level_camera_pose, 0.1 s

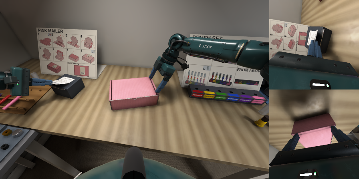R 102 348 437, -36 93 -9, 16 -3 -99, 110. L -411 323 410, 56 54 63, -18 82 -54, 0. Base. Head 0 42. Camera 1219, 0 67 74, 100 0 0
R526587359464593491516497401110 L397581352556554563482582446000 B500500500 E500500

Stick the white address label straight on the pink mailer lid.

R526591359464593491516497401110 L398572355556554563482582446000
